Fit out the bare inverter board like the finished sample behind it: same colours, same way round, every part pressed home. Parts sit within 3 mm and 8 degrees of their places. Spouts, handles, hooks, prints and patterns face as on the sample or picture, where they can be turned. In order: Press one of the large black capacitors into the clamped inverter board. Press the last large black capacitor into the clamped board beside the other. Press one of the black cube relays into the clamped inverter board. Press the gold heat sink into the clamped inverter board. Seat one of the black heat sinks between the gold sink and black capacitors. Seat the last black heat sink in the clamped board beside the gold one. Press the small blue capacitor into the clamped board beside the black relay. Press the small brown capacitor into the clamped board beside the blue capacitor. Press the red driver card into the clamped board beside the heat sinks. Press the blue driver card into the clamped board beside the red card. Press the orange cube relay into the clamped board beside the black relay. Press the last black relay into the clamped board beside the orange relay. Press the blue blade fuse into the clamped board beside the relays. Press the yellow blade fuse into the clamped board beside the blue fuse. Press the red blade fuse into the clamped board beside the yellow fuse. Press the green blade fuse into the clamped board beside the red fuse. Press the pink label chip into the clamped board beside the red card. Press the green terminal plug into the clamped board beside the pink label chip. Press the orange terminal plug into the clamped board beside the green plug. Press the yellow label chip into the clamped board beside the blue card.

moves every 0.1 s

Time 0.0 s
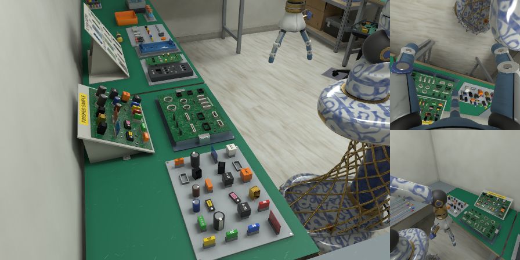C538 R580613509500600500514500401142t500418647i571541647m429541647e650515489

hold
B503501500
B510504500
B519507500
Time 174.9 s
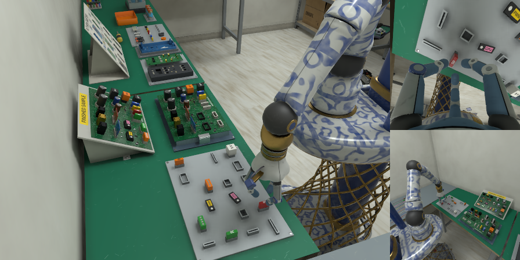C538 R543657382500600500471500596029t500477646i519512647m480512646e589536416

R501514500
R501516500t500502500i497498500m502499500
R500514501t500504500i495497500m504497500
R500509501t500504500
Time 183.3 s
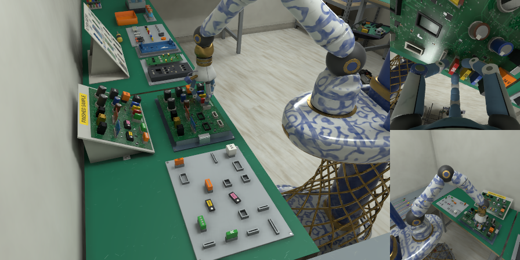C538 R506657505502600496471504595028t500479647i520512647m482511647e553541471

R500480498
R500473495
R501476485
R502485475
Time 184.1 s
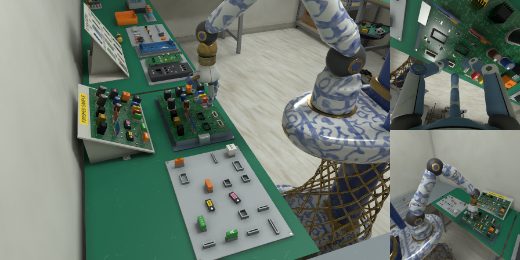C538 R508647481501600497471503596029t500478647i520511647m480511647e563532460

R504500445500500500500
R504499445
R504500445500500500500
R505500444
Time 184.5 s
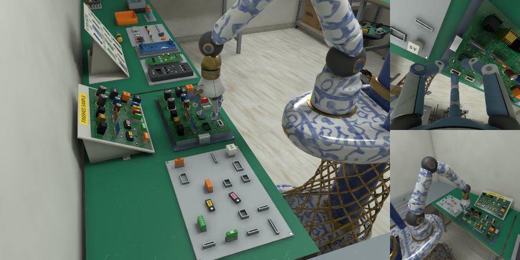C538 R510647458501600498471502596029t500478647i520511647m480511647e568530450

R505500444500500500500
R504499445
R504500445
R504500444
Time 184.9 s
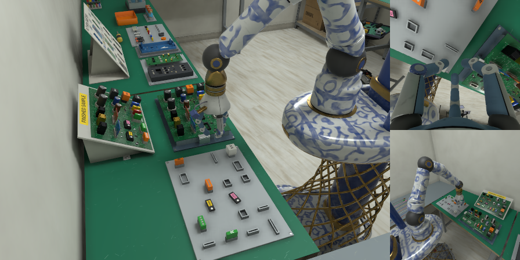C538 R512646434501600498471502596029t500478647i520511647m480511647e572530440

R504500444500500500500
R504500445
R504500445
R505500445
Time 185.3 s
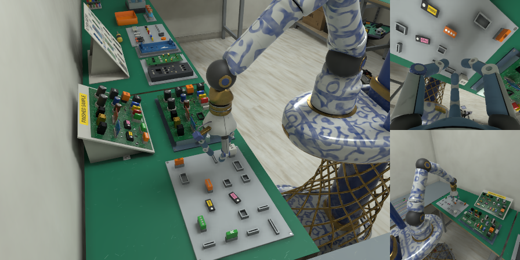C538 R514646411501600499471501596029t500478647i520511647m480511647e575533430

R505500445
R505500445500500501500
R504500445
R504501445
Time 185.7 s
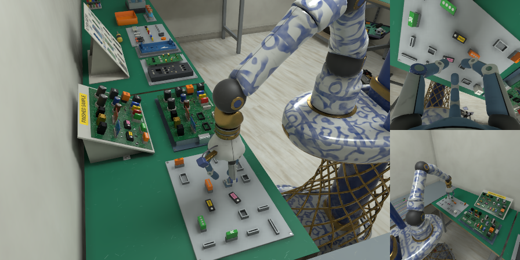C538 R516646387500600500471500596029t500478647i520511647m480511647e577539420

R504503446
R504506446
R504511451500500500500
R503516460
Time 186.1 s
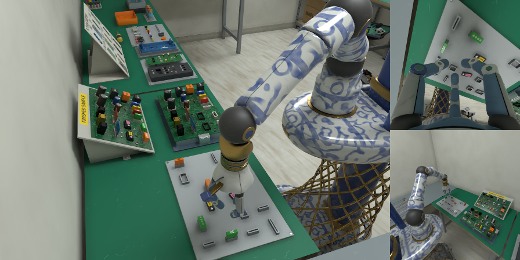C538 R518650366500600501471499596029t500478647i520511647m480511647e576549409

R502518472
R501517484
R500512493
R500506498
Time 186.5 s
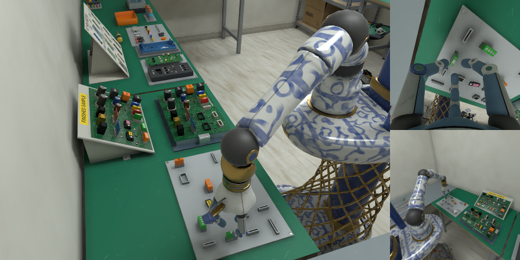C538 R519656359500600500471500596029t500478647i520511647m480511647e575557404

hold
R500500501
hold
hold
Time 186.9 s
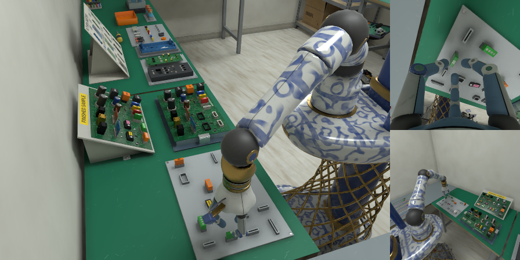C538 R519656359500600500471500596029t500478647i520511647m480511647e575557404

R500504501
R501509501
R501514501
R500515500t500503500i497498500m502499500
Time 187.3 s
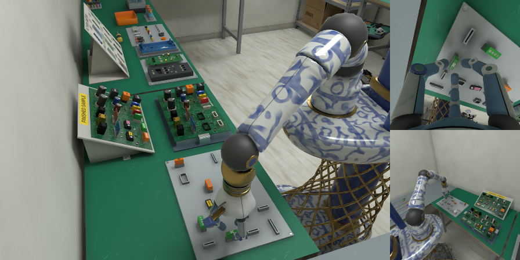C538 R519661359500600500471500596029t500478647i519511647m480511647e575558403

R500513500t500505500i495497500m504498500
R500509500t500505500m504498500
Rt500505500i495497500m504498500
R500501500t500505500i495497500m504498500
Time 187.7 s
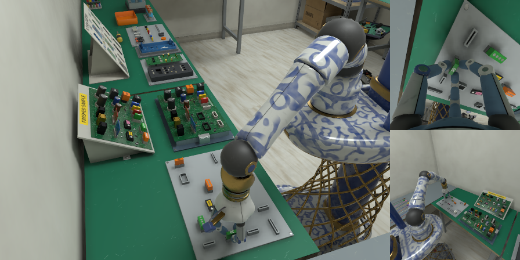C538 R519664359500600500471500596017t500484647i514508647m485509647e574560402

Rt500505500i495497500m504498500
Rt500501500i494497499m505497500
Rt500505497i494496496m505497497
Rt500513493i485490490m514491491
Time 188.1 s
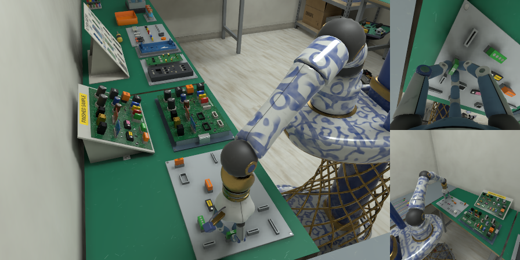C538 R519664359500600500471500596010t500486647i510507646m489507646e574560402

Rt500521488i478486483m521487484
Rt500522487i478485482m520486484
Rt500521488i480486483m519487485
hold
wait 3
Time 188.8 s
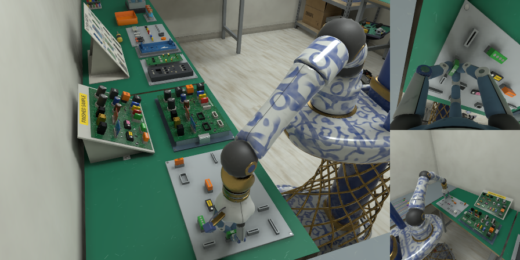C538 R519664359500600500471500596004t500487646i505506644m494506643e574560402

R500499502
hold
hold
R500495501
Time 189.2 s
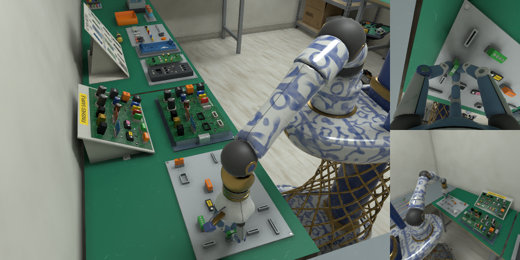C538 R519664359500600500471500596004t500487646i505506644m494506643e574560403

R500489502
R500477504
R499467509
R499467519
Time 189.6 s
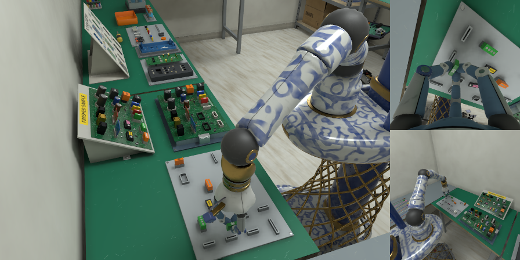C538 R519655361500600500471500596004t500487646i505506644m494506643e575555405

R498473531
R497483543
R496493551500500500500
R496499555e501480522
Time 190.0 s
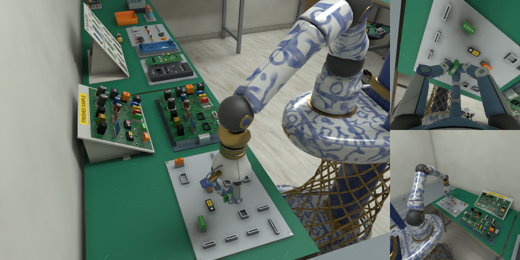C538 R517648378500600499471501596004t500487646i505506644m494506643e577543415

R496499556
R496499556500500499500
R496500556
R496500556
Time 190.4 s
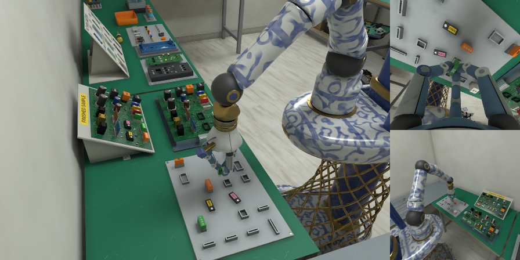C538 R515648402500600498471502596004t500487646i505506644m494506643e576536425

R496499556
R496499556500500500500
R496500556
R496500556
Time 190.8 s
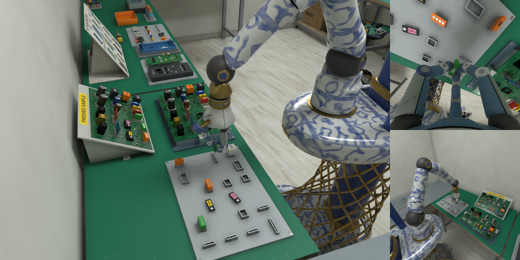C538 R513648425500600498471502596004t500487646i505506644m494506643e573532436

R496500556
R497500556
R497499556
R496499556500500500500
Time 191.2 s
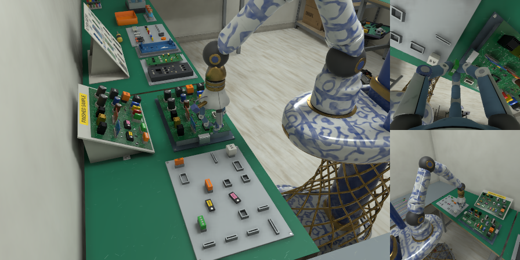C538 R512648449500600497471503596004t500487646i505506644m494506643e570530446

R496500557
R496500556500500499500
R496500556
R496500556500500500500
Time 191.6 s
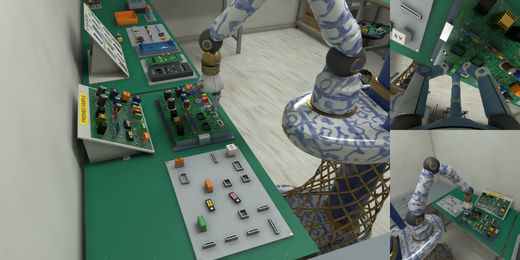C538 R510648473501600497471504596004t500487646i505506644m494506643e566531456

R497501555
R497502550
R497505542
R498510530
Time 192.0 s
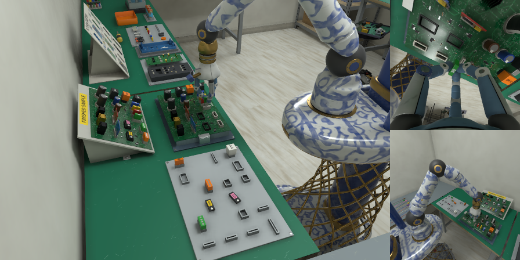C538 R508649494501600496471504595004t500487646i505506644m494506643e560533465

R499512518500500500500
R500510508
R499506503
R500503501
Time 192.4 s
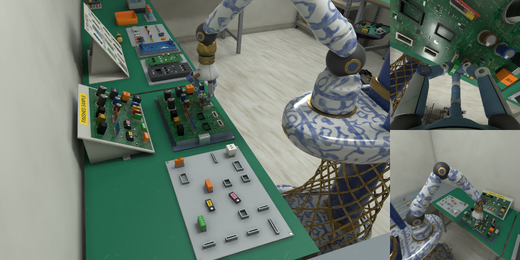C538 R508653499501600496470504595004t500487646i505506644m494506643e557536468

R500501500
hold
hold
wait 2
R500500499
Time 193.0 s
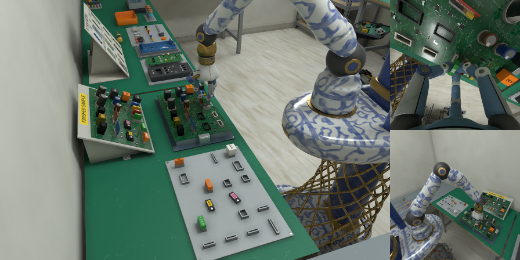C538 R508654499501600496471504595004t500487646i505506644m494506643e557536468

hold
hold
hold
R501502500501500499500
R501504500501499498500
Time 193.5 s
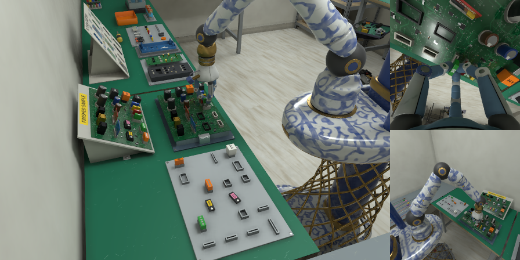C538 R508654499502600497470503595004t500487646i505506644m494506643e557537468

R500507500
R500508500
R500506500
hold
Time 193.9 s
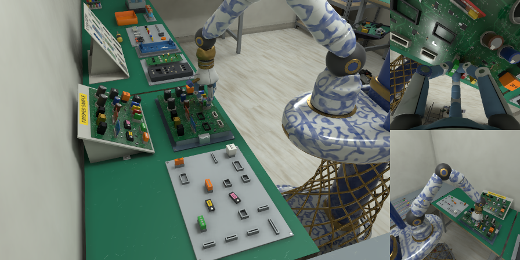C538 R508657499503600497470504595004t500487646i505506644m494506643e555538468

hold
hold
R501503500t500529481i472479472m527482475
R501507500t500532476i468477465m530479468
R500509500t500532476m531479468
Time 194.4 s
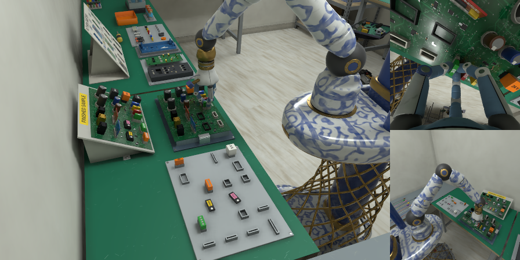C538 R508658498503600497470504595003t500488646i505506644m495507643e554539468

R501510500t500532476i468478465
R501513500
R501515500
R501515501
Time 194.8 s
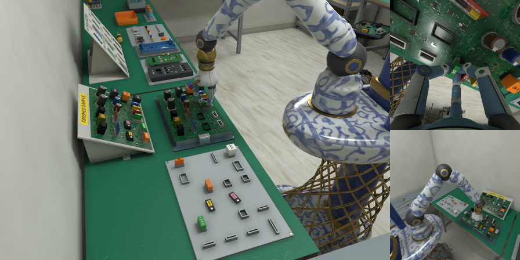C538 R508659498502600497470503595003t500489644i504507643m495507643e554539468

R501515501
Rt500531478
hold
R501513501
R501509501
R501505501t500524484i474481476m524482478
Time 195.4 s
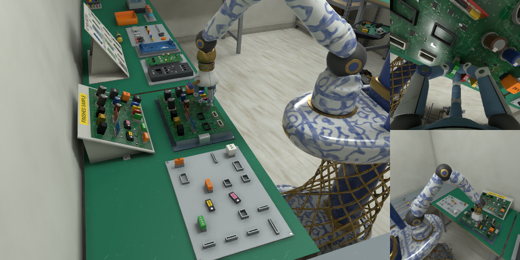C538 R508659498502600497470503595003t500489644i504507643m495507643e554539468

R501501501t500509496i490493494m509493494
R501499501t500499500i500499500m500500501
R501499501t500499500i500501500m499501500
Rt500499499i501501499
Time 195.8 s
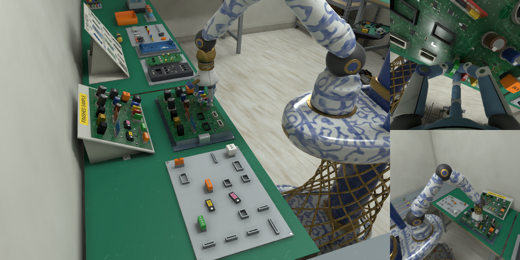C538 R508658498503600497470504595007t500486645i506508645m494508644e554539468

Rt500499499i501501499m498501499
Rt500496500i506503500m495502501
Rt500493501i510504502m492502502
Ri513504503m491502503
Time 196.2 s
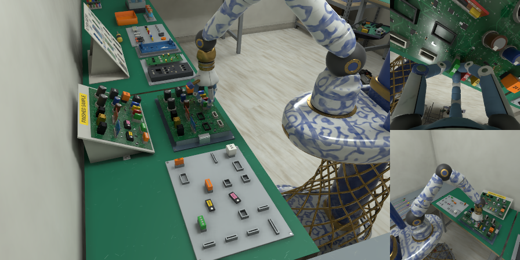C538 R508658499503600497470504595015t500482645i510509644m489510644e554539468

Rt500497501i513504503m493501502
Ri507502502
R500499500i501500501m497500501
R500495500i498499500
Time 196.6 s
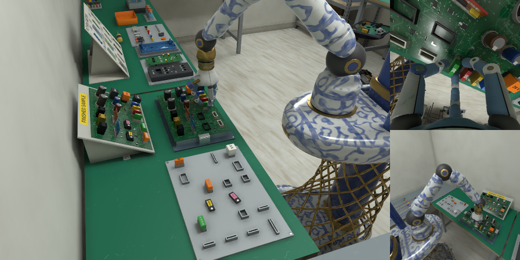C538 R508658499503600497470504595028t500479646i521512647m483510646e554539468

R500489499t500498501i499500500m497501501
R500479498t500498500
R500473495500498500500
R501477488500494500500
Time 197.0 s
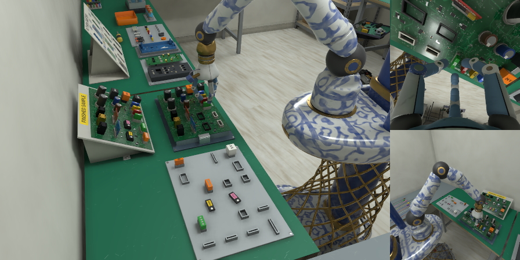C538 R508650498503600497469503595030t500477647i520512647m480511647e559535467

R503486480500490500500
R504494471500486500500
R505498464500483500500
R505500460500481500500
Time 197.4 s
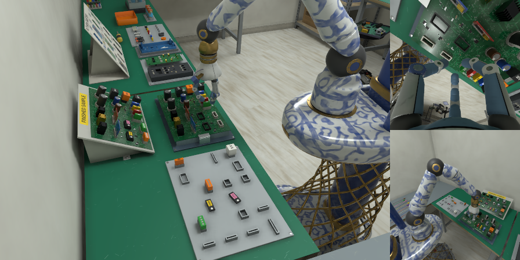C538 R510647486503600498451503587031t500477646i520512647m480511647e564531463

R505500459500480500500
R505500459500480500500
R505500459500481500500
R505500459500481500500
